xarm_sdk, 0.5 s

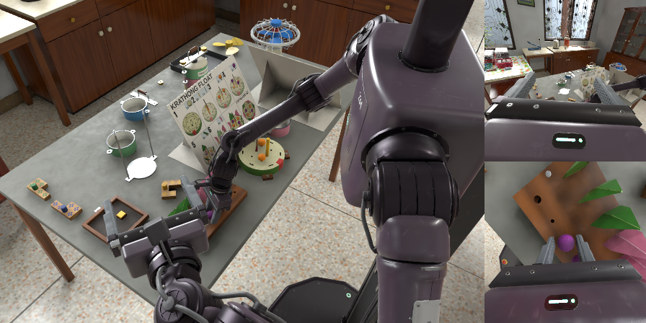R 478 -108 47, 21 17 -96, 61 -79 -1, 39. L 457 259 590, 57 -82 -7, -82 -58 0, 110. Base. Camera 246 594 1041, 13 -69 -71, -98 -19 0
right.set_servo_cartesian([478.2, -108.2, 46.5, -179.7, -15.9, 37.5])
right.set_gripper_position(299)
left.set_servo_cartesian([456.7, 259.2, 590.2, 176.7, -86.0, -51.6])
left.set_gripper_position(850)
base.move(0.0, 0.0, 0.0)

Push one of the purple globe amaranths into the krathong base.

right.set_servo_cartesian([478.5, -108.7, 46.7, -179.7, -15.8, 37.5])
right.set_gripper_position(0)
left.set_servo_cartesian([457.0, 259.2, 590.2, 177.9, -86.0, -52.8])
